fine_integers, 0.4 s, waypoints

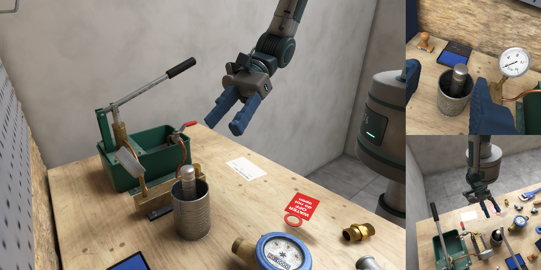R 615 274 240, 56 64 -53, 75 -66 0, 59. Camera 537 764 440, 18 -89 -43, -98 -18 -5
61504,27431,23987,-22242,-10057,-12313,5875

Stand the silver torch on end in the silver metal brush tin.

done
